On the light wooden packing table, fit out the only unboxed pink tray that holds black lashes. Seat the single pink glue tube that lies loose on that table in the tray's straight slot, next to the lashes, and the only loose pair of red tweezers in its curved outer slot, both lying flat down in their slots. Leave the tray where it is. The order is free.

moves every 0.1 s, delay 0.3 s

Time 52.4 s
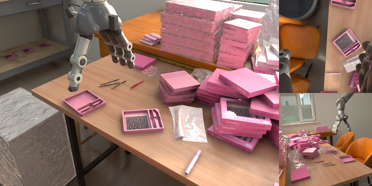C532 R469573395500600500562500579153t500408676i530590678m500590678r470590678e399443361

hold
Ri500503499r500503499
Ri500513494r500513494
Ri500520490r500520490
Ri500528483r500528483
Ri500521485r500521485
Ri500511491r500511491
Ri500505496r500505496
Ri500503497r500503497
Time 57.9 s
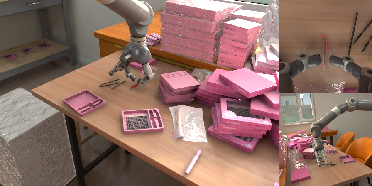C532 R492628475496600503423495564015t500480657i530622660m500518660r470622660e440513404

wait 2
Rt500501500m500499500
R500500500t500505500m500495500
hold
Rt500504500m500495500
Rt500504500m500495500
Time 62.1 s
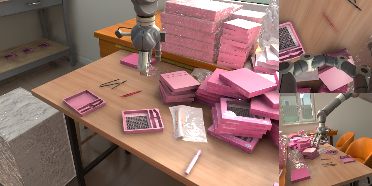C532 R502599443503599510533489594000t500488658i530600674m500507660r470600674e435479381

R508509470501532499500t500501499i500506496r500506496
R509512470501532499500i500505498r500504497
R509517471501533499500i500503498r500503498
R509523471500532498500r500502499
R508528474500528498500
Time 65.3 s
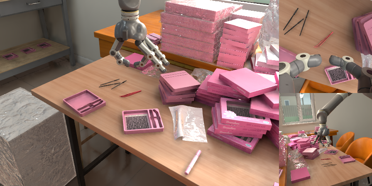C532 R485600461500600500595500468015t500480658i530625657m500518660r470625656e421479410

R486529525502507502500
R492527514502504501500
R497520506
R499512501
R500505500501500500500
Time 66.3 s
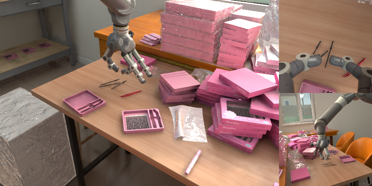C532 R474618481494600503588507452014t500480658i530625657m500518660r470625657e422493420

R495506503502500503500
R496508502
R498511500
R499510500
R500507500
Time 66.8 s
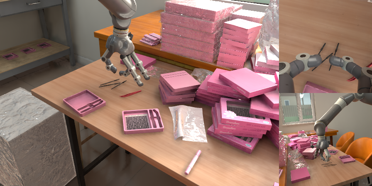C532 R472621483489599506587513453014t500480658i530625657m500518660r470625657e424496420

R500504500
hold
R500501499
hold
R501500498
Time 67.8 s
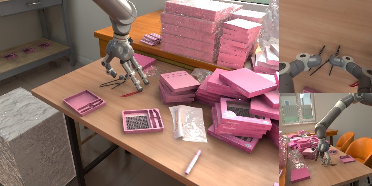C532 R472626482488599506587513453014t500480658i530625657m500518660r470625656e425499420

R502500497r500499501
hold
R501494499
R500486499
R500482499
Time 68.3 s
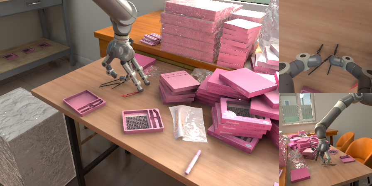C532 R472626481489599506587513453014t500480658i530625657m500518660r470625656e425499420

R500483500
R500487500500500501500
R500492500
hold
R500499500
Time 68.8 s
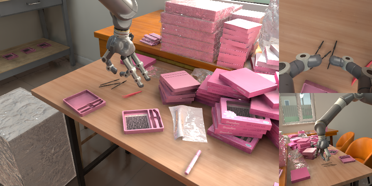C532 R473619481488599507587513453014t500480658i530625657m500518660r470624657e424494418

hold
hold
R494501496500499500500
R488503491500498500500
R482504487500497500500
R478504485500496500500
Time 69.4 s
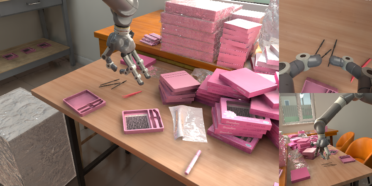C532 R472618481488599507587514453014t500480658i530625657m500518660r470624657e424493418

R478505484500495500500
R481504486500496500500
R484504488500497500500
R488503492500498500500
R493506496
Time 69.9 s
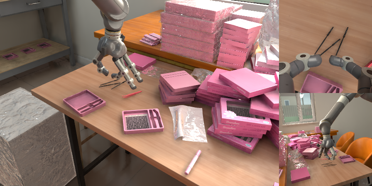C532 R462621473487599506590514459014t500480658i530625657m500518660r470624657e422485415

R498509499
R500510499
R500507500
R500504500500499500500
R500503500
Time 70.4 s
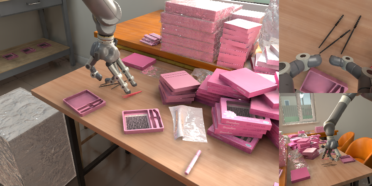C532 R458624470487599506591514461014t500480658i530625657m500518660r470624657e422484414

R501501499500500500500
R501500498
R501500498
R501500498
R502500497
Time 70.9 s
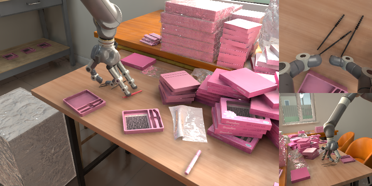C532 R458626470487599505591514462014t500480658i530625657m500518660r470625657e422486415

R502500497
R502500497
R503500497
R503500496
R502498496
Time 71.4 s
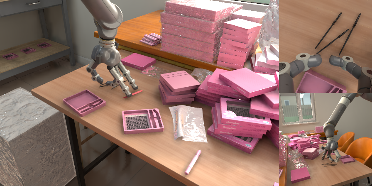C532 R459626469487599505591514462014t500480658i530625657m500518660r470625657e423486414

R501492498
R500486500
R500483500
R500483500
R500488499
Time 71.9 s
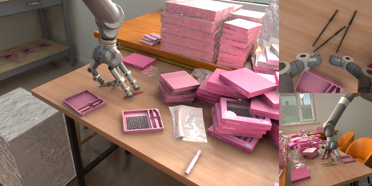C532 R460625467487599506591514462014t500480658i530625657m500518660r470625657e423485413

R499493499
hold
hold
R500500500
hold
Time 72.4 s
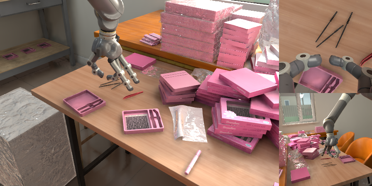C532 R460617467487599506591514462014t500480658i530625657m500518660r470625657e421480411

R500499500500499500500
R502499499500494500500
R505500498499488499500
R507500497499481498500
R509499497500475497500
R512499495500470497500
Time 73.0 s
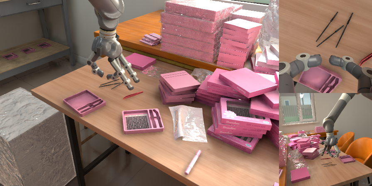C532 R461617467487599505593514465014t500480658i530625657m500518660r470625657e421480411

R513500493500466497500
R513500494500465497500
R513499494501465496500
R513499494502465496500
R513499493502464497500
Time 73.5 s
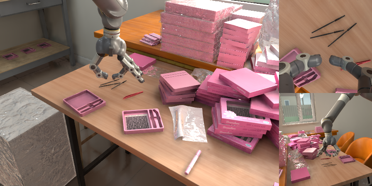C532 R467617464492600498597508522014t500480658i530625657m500518660r470625657e425483409

R513499493502465497500
R513499494502465498500
R513499493503465498500
R514500493503465498500
R514499493503465499500
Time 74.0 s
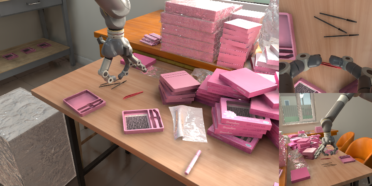C532 R474617461499600499562501579014t500480658i530625657m500518660r470625657e429483402

R513499493503465500500
R514500493504465500500
R514500493504465500500
R512499494503469501500
R510499495503475501500
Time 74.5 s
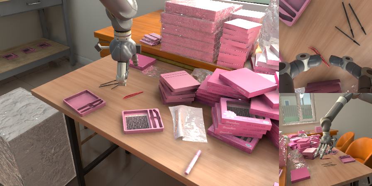C532 R481616458500600504505496600014t500480658i530625657m500518660r470625657e435485393

R507500497502482501500
R505500497501488500500
R502500499501494500500
R501500500500498500500
hold
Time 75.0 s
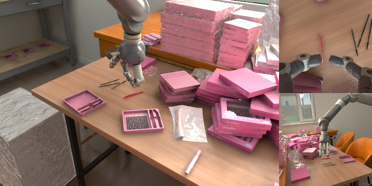C532 R487616455495599509451490587014t500480658i530625657m500518660r470625657e441491384

hold
R501515499
R502529499
R502530500
R501521500
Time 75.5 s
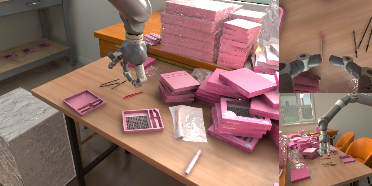C532 R488616455495599509448490585014t500480658i530625657m500518660r470625657e442492384

R499513499
R500508500
R500504500
hold
hold
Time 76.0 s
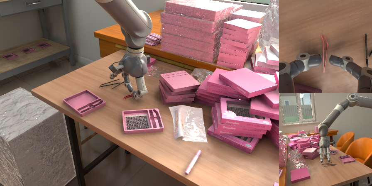C532 R489629455494599509448490585014t500480658i530625657m500518660r470625657e444500386

hold
Rt500504500m500495499
Rt500505500
Rm500495500
Rt500504500m500495500
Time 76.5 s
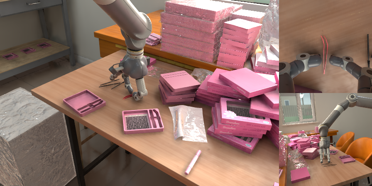C532 R489630455495599509448490585014t500480658i530625657m500517660r470625657e444501386

Rt500503500m500495500
Rt500504500m500495500
Rt500504500
Rt500500499i500499501m500499499
Rt500501498i500494505m500496497r500495504
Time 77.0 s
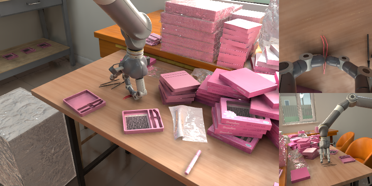C532 R489630455495599509448490585000t500486658i530625657m500509660r470625657e444501386

R500497500i500493506r500493506
R500492500t500503498i500492506m500495497r500493506
R500488500i500492506r500492506
R499487500i500492506m500495498r500492506
R500486500i500492505r500492506
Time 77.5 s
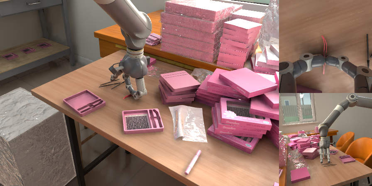C532 R489629455495599509448490585000t500487658i530619661m500509660r470620661e444501386

R500487500i500492505r500492505
R500492500i500492505
Ri500492504r500496502
Ri500494503r500495502
Rm500495497r500495503
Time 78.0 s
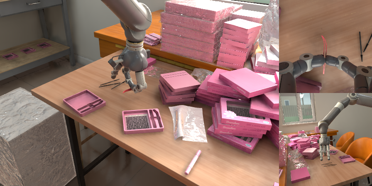C532 R488622455495599509448490585000t500487658i530606670m500509660r470606671e443496385

R500498499
R500490499500501500500
R501480498500503500500
R503471493501510500500
R506467487501517500500
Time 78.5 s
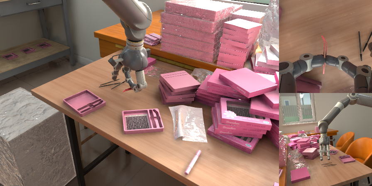C532 R489621455495599509449490585000t500487658i530600673m500508660r470601673e443496385

R509468482501523499500
R511473479501529499500
R512480477501532499500
R512486476500532499500
R512490476500531499500
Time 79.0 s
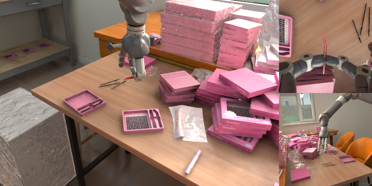C532 R493604447500599512482488598000t500487658i530600673m500508660r470601674e437480378

R512493477501531499500
R511497477500531499500
R512500477500531498500
R512503478500531498500
R511506478499532498500
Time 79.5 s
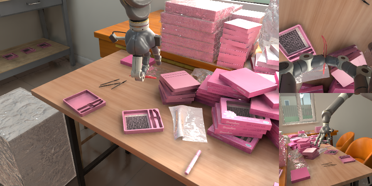C532 R500599434509599510542487590000t500487658i530600673m500508660r470601674e432472377

R512509477499532498500
R512513478499531498500
R513520477499531499500
R512527479499530499500
R509531484498524499500
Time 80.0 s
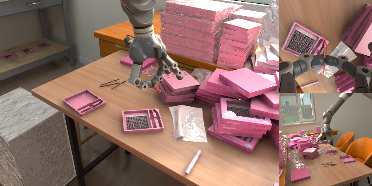C532 R506603423516599502582486555000t500487658i530600673m500508660r470601674e430471381

R506531489498516498500
R503526493499509499500
R501519497500504499500
R500511499
R499506500
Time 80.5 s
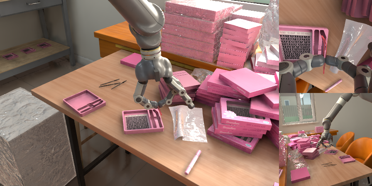C532 R511618414516598493598485514000t500487658i530600673m500508660r470601674e434480389

R500502500
hold
hold
hold
R500505500505500501500
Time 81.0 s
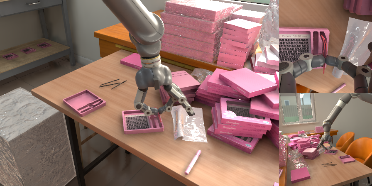C532 R511622413517598493598484512000t500487658i530600673m500508660r470601674e436484390

R501509499509499501500
R501509497507499501500
R500507499
R499505501
R500503501
R500501500
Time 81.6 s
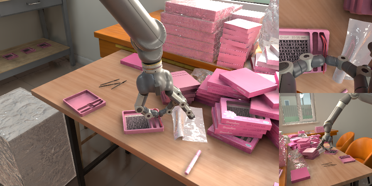C532 R512625413515599501598485512000t500487658i530600673m500508660r470601674e439486384

hold
hold
Rt500501499m500497498
Rt500500501m500499500
Rt500498500m500502500
Rt500497500m500503500
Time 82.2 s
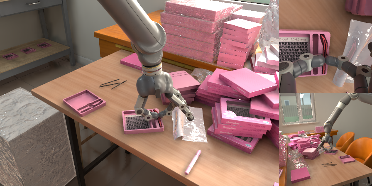C532 R511627413515599502598485512000t500487658i530600673m500508660r470601674e439487384

Rt500495500m500504500
Rt500493500i500507496m500508500r500507496
Rt500493501i500514492r500515490
Rt500494501i500515490r500516490
Rt500495500i500514491r500515489
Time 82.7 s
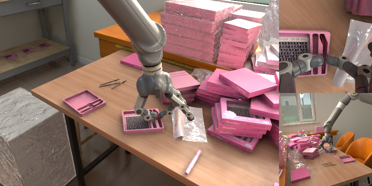C532 R512627413515599502598485512006t500483658i530600673m500512660r470601674e439487384

Ri500511492r500510492
Rt500497501i500508494
hold
Rt500499501i500502498r500505496
R500501499
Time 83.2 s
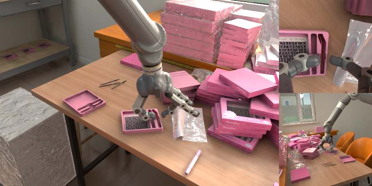C532 R511627413515599502598485512018t500477657i530621661m500518660r470619662e439487384

Rt500500501
R500496499t500498501m500502500
R500488498
R499480491500504500500t500500501
R498477479500509501500t500502500
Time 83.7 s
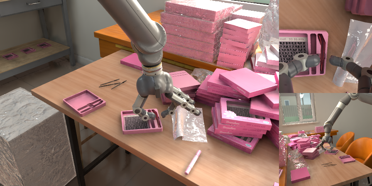C532 R511627413515599502598485512018t500477657i530624657m500518660r470624657e439487384

R499479466500514501500
R503484456500518502500
R509489451501520503500
R516493450501521503500
R522497452500521503500
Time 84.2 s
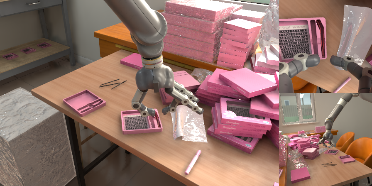C532 R511617404515599500599485499020t500477658i530624657m500520660r470625657e436479380

R528499456500520502500
R530501461501517502500
R528503467501514501500
R522505476500510500500
R516506485500507500500
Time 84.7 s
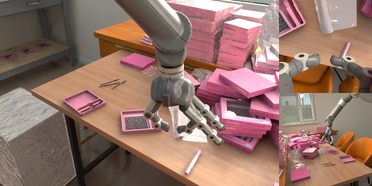C532 R521614378509600496592490461019t500477658i530624657m500520660r470625657e439482370

R509505492500504500500
hold
hold
hold
hold
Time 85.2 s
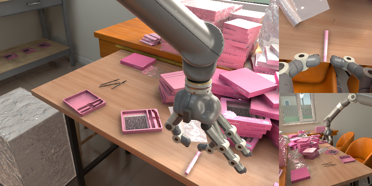C532 R531617366506600496583493445019t500477658i530624657m500520660r470625657e445492365

R502515500
R503529499
R502531499
R501522500
R500513500
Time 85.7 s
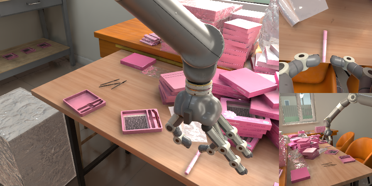C532 R532619366507600496583492445019t500477658i530624657m500520660r470625657e446494366

R499509500
hold
hold
hold
hold
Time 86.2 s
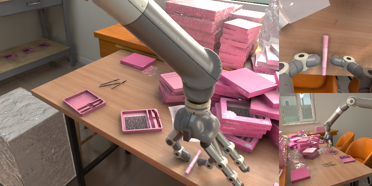C532 R532630366506600496583492445019t500477658i530624657m500520660r470625657e449502366

Rt500505500m500495500
hold
Rm500495500
Rt500504500m500495500
Rm500495500
Rt500504500m500495500
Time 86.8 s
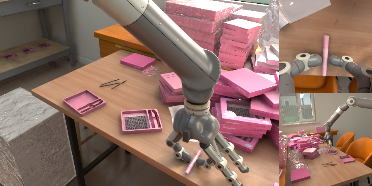C532 R532630366507600496583492445012t500481658i530624657m500516660r470625657e449502366

Rt500504500m500495500
Rt500500499m500498499
Rt500501498i500495504m500495497r500496503
Ri500493506m500495496r500493506
Rt500504498i500492506m500494497r500493506
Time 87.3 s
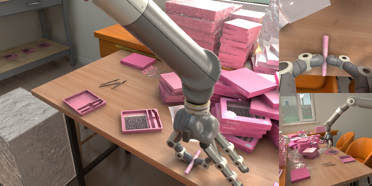C532 R532630366507600496583492445003t500484659i530624657m500511661r470625657e449502366

Ri500492506m500495498r500492506
R500498500i500492506r500492506
R500495500i500492505r500492506
R500490500i500492505r500492505
R500487500i500492505r500494504
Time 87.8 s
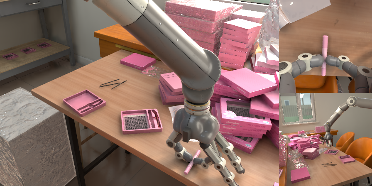C532 R532630366507600496583492445003t500484658i530613666m500510660r470614666e449502366

R500486500i500492504r500496502
R500486500i500494503r500496502
R500489500
Rr500496502
hold
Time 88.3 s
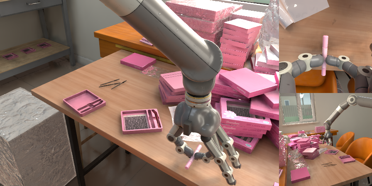C532 R532624366507600496583492445003t500484658i530602673m500510660r470606671e447498366

hold
R495493503500498500500
R489486508500496500500
R481484516500493499500
R474487523499490499500
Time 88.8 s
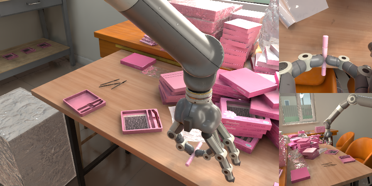C532 R532621367507600496584492446003t500484658i530600673m500510660r470601673e446495366

R469490531499486499500
R466492537499483500500
R467495542499482499500
R471499545500481499500
R477503548500480499500
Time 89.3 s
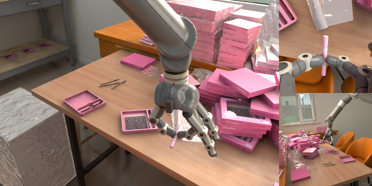C532 R519615379510599496592490463003t500484658i530600673m500510660r470601673e440483369

R483506548500480499500
R490509542500483499500
R495512533500487500500
R498513521500491500500
R500512513500495499500
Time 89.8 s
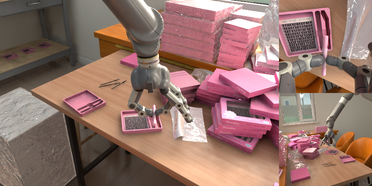C532 R506617406513599500599487502003t500484658i530600673m500510660r470601673e434476381

R500508506501498499500
R500505502
hold
R500500500500500500500
hold
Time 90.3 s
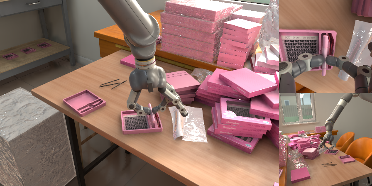C532 R506622413514599502598486511003t500484658i530600673m500510660r470601673e436481384

hold
R499504499
R499508499
R500509500
R500508500
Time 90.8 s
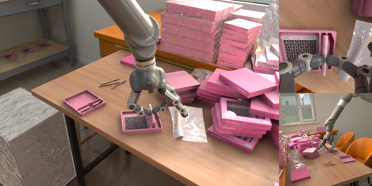C532 R506623413514599502598486511003t500484658i530600673m500510660r470601673e436481384

R500506500
R500503500
hold
hold
hold
